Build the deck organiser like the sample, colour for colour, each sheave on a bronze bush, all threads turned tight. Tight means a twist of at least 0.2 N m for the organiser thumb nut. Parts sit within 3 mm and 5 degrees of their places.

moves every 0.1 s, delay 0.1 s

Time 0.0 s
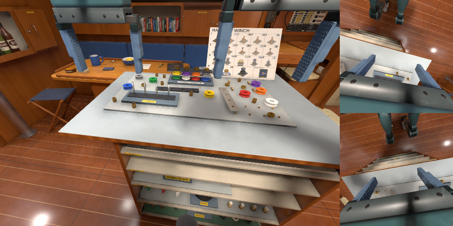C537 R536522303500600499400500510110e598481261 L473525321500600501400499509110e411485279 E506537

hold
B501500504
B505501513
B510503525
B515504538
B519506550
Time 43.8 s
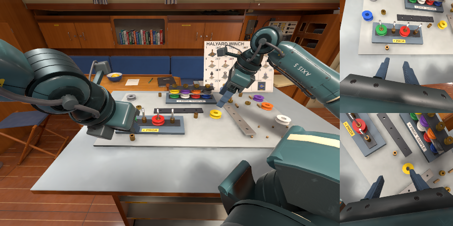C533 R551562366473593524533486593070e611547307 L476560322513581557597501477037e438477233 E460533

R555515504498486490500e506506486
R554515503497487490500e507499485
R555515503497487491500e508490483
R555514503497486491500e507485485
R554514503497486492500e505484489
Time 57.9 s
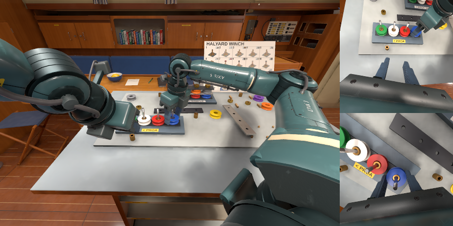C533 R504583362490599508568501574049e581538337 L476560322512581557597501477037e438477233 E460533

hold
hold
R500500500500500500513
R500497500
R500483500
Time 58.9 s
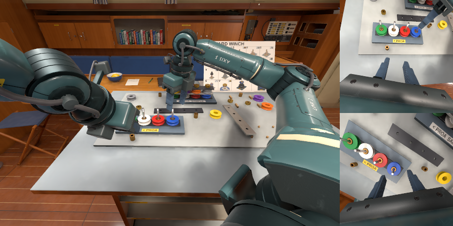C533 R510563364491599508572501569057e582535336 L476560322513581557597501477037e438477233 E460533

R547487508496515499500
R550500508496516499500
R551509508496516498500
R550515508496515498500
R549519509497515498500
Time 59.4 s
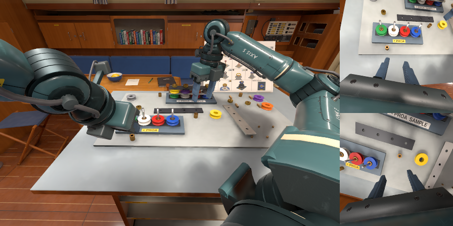C533 R534562368495600503588503548057e593538329 L476560322513581557597501477037e438477233 E460533

R548520509497515498500
R547520508497515498500
R547520508497515497500
R548520508497515497500
R545520507497514497500e510507486
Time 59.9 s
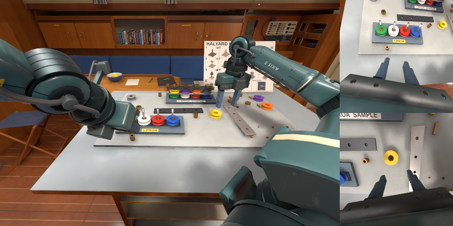C533 R563574373499600497598502518057e605542316 L476560322513581557597501477037e438477233 E460533

R535519506498511498500e507507490 Le504498499
R524517504499507499500
R512509502500503499500
R504504500
hold
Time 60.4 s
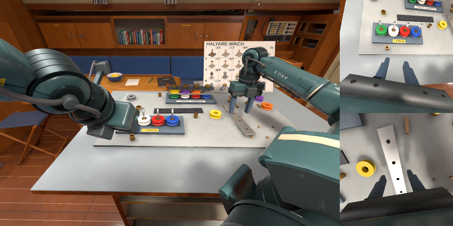C533 R574581375501600495600500507057e608544313 L476560322512581557597501477037e439477233 E460533

R499500500500500500500
R500501500
R499506501
R499512501
R499515500
R500515500
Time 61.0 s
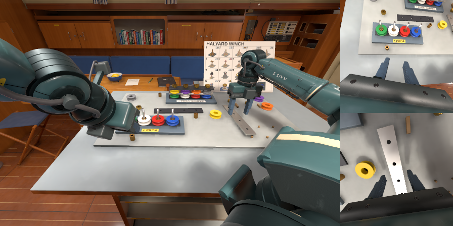C533 R574584375501600495600499507057e608544313 L476560322512581557597501477037e439477233 E460533

R500509500
R499504500
hold
R500501500
R500500500500500500460
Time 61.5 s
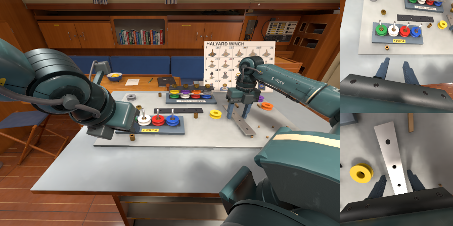C533 R574588375501600495600499507057e608544312 L476560322512581557597501477037e439477233 E460533

R500500500500500500460
R500500500500500500460
R500501500500500500460
R500501500500500500461
hold
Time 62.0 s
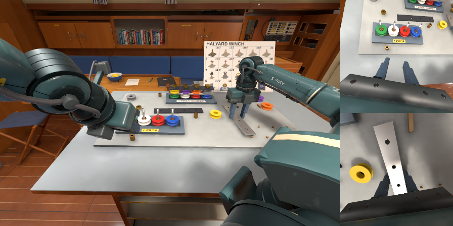C533 R574588375501600495600499506037e608544312 L476560322512581557597501477037e439477233 E460533

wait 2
R493487499500497500500
R485475498500493500500
R473472496500488501500
R466478495500484501500
R462483495501481501500
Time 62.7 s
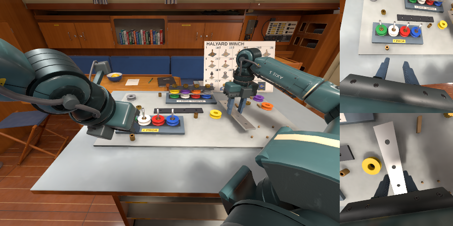C533 R565579374501600495598500520037e605543317 L476560322512581557597501477037e439477233 E460533

R461487495501482501500
R461490495500482501500
R461491495500482501500
R461491495500482501500
R462491495501482501500
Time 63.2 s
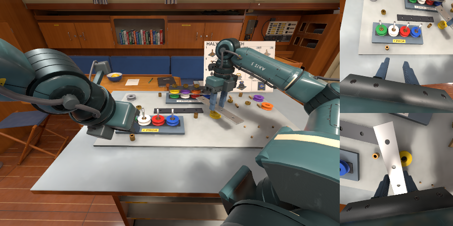C533 R544573371501600496586501552037e596540326 L476560322512581557597501477037e439477233 E460533

R462492495501481501500
R461492495500481501500
R461491496500482501500e476491517
R462491496501483501500e475489516
R462491495501482501500e476490514
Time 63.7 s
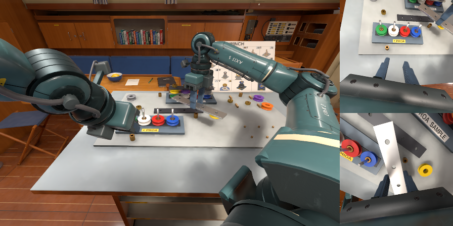C533 R525569368501600497565502576037e587537333 L476560322512581557597501477037e439477233 E460533

R462492495500482500500
R462491495500482500500
R462491495501482501500
R462492495501482501500
R462492495501482501500
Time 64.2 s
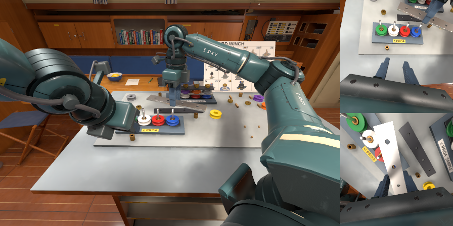C533 R503564365501600498533501595037e568531342 L476560322512581557597501477037e439477233 E460533

R462494495500482500500
R464497495500483500500
R472506496501486501500
R482513498501491501500
R492511499
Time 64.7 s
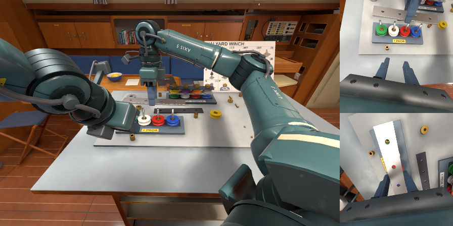C533 R486563363501600499505501600037e555530345 L476560322512581557597501477037e439477233 E460533

R497504500500499500500
hold
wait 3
R501499500
hold
hold
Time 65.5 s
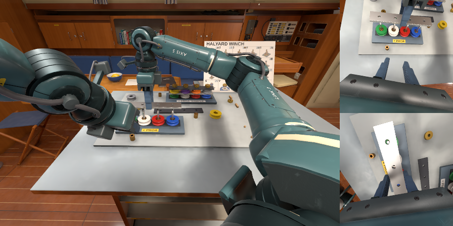C533 R483566362500600499501501600037e554531345 L476560322512581557597501477037e439477233 E460533

hold
R500502500
R500506500500499500500
R500508500
R500509500
R500514500
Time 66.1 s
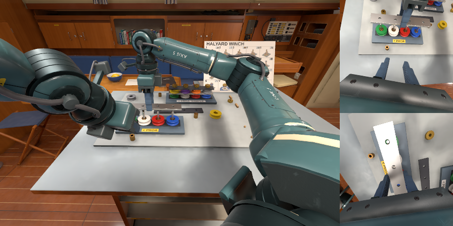C533 R483569362500600499500501600037e554532345 L476560322512581557597501477037e439477233 E460533

R500520500e503504500
R500522500
R500520500
R500514500
R500506500
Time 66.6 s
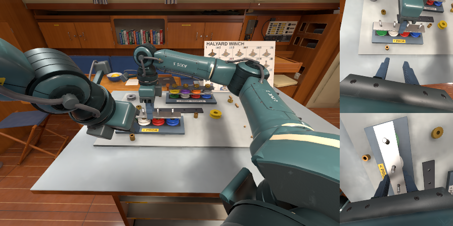C533 R484579362500600499500501600037e556535345 L476560322512581557597501477037e439477233 E460533

R500501500
hold
hold
R500499500500500500515 L498507511
R500496500 L495515523500499500500
R500484500 L492521531
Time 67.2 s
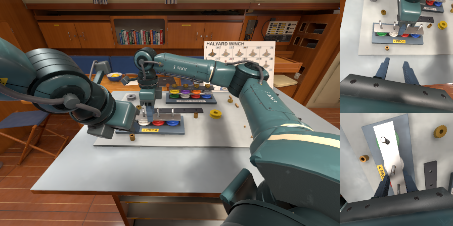C533 R484580362500600499500501600041e556535346 L475561324512581557597501477037e439478234 E460533

R503471501500501500488 L491524535
R512464503500505500500 L491527534
R522465507500510500500 L492528530e494530528
R531476510500514500500 L495526520e492526521
R535488511500516500500 L497522511e494519514
